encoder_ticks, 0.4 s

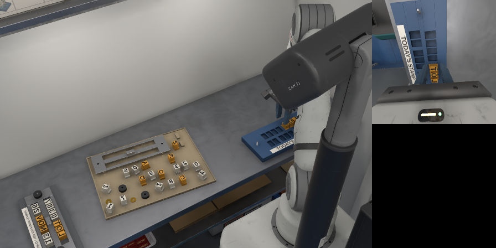R joints 35 44 104 0 31 55, 495 -305 76, 0 0 -100, 100 0 0, 32. Torso joints 587. Base. Camera -361 558 1159, 64 -34 -68, -50 -86 -4
2445,2553,3234,2045,2405,2676,32,587,0,0,2048

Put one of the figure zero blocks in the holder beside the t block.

2314,2495,3313,2043,2385,2783,32,586,0,0,2048
